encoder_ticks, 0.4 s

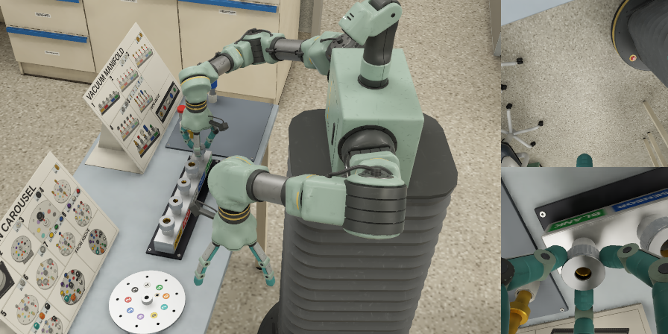R joints 58 47 -65 111 -151 121 166, 449 -247 944, 0 0 -100, 86 50 0, 33, tips 0 -25 146, 21 11 146, -22 12 147. L joints -10 126 10 130 -85 79 -72, 326 359 1162, 0 0 -100, 0 -100 0, 142, tips 0 82 147, 71 -41 147, -71 -41 147. Torso joints 459. Base. Camera 298 1178 2190, 0 -73 -68, -100 -1 1
2710,2587,1308,3314,330,3423,3941,33,0,-25,146,21,11,146,-22,12,147,1939,3480,2165,3527,1084,2949,1233,142,0,82,147,71,-41,147,-71,-41,147,459,0,0,2048

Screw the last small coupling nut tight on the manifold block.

2786,2604,1200,3313,415,3328,3485,39,0,-28,146,23,13,146,-25,14,147,1938,3480,2166,3527,1084,2949,1233,142,0,82,147,71,-41,147,-71,-41,147,459,0,0,2048
